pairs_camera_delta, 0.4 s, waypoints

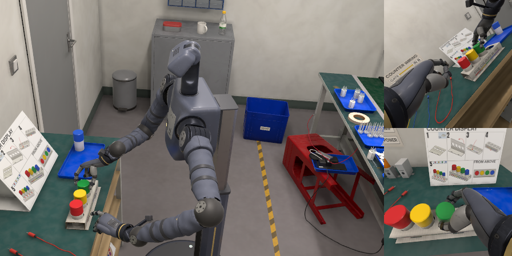R -486 252 1870, -28 96 -3, -92 -26 28, 52, tips 15 11 124, 24 77 125, 6 77 125, -10 42 56, -22 41 51. L -359 391 1628, -58 47 67, 64 77 1, 0, tips 33 -78 94, 29 -110 121, 5 -40 64, -10 -38 59, -22 -37 54. Base. Camera 1342, 7 -84 -53

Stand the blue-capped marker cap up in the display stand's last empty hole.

R: position x=+0 y=+0 z=+0 grip=+11 thumb thumb_x=+0 thumb_y=-3 thumb_z=+0 index index_x=+0 index_y=+8 index_z=+0 middle middle_x=+0 middle_y=+8 middle_z=+0 ring ring_x=+0 ring_y=-1 ring_z=+4 little little_x=+0 little_y=-1 little_z=+3 | L: position x=+0 y=+0 z=+0 thumb thumb_x=+0 thumb_y=+1 thumb_z=+0 middle middle_x=+0 middle_y=+0 middle_z=+1 ring ring_x=+0 ring_y=+0 ring_z=+0 little little_x=+0 little_y=+0 little_z=+1 | base forward=+0 left=+0 turn_left=+0.0
